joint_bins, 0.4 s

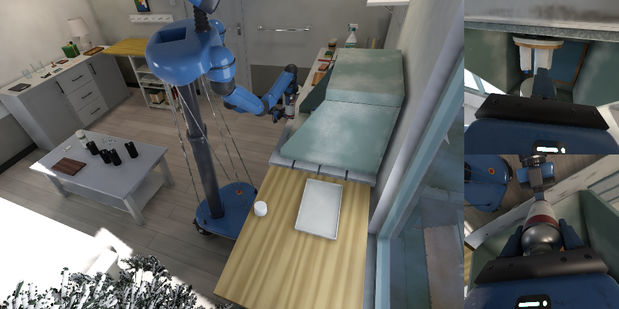R joints -40 37 78 3 -109 88, 514 168 1082, 5 12 -99, 72 69 12, 67. L joints 23 1 66 97 -71 -120, 528 178 940, 68 -73 -3, 73 68 12, 0. Torso joints 801. Base. Camera 65 -1308 1993, 0 75 -66, 99 -11 -12

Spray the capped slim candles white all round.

128 128 128 128 128 128 154 128 128 128 128 128 128 0 128 128 128 128
